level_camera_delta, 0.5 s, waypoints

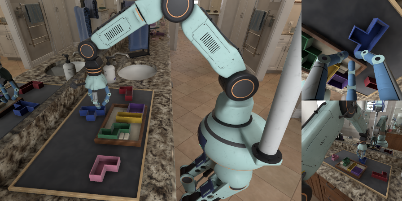R -227 430 654, 0 100 -1, -2 1 100, 19, tips 0 -18 147, 15 9 146, -15 9 147. Base. Camera 1421, 1 53 85, 100 -2 0

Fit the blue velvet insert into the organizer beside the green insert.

R444518547501495500501t500499499i500500500m501499499
